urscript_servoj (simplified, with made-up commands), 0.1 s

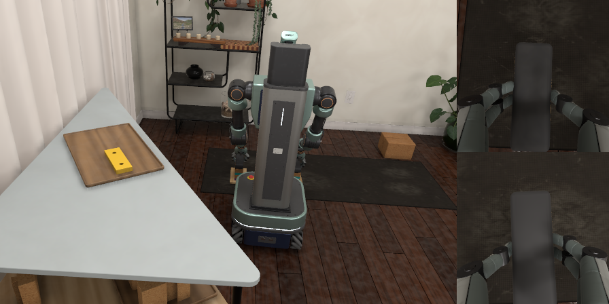R joints 12 -3 52 -4 -44 90, 522 -202 157, 34 1 -94, 5 -100 0, 51, tips 0 -35 145, 12 34 146, -12 34 146. L joints 7 -4 62 -8 -48 96, 501 206 167, 35 3 -94, 4 -100 -2, 51, tips 0 33 144, 12 -35 146, -12 -35 147. Torso joints 297. Base. Camera -1886 145 1546, 87 5 -48, 9 -99 5
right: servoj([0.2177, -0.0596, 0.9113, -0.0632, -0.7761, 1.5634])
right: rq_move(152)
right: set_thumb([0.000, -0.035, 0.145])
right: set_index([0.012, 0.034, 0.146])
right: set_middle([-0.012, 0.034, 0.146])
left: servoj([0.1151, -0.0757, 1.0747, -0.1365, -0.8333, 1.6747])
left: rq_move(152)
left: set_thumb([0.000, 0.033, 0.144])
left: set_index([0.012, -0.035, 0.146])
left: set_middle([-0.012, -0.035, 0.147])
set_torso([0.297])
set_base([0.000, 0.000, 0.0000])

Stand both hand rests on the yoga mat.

right: servoj([0.2205, -0.0605, 0.9121, -0.0643, -0.7785, 1.5642])
right: rq_move(181)
right: set_thumb([0.000, 0.005, 0.130])
right: set_index([0.012, 0.001, 0.135])
right: set_middle([-0.012, 0.001, 0.135])
left: servoj([0.1154, -0.0776, 1.0788, -0.1387, -0.8363, 1.6749])
left: rq_move(182)
left: set_thumb([0.000, -0.005, 0.129])
left: set_index([0.012, -0.002, 0.136])
left: set_middle([-0.012, -0.001, 0.136])
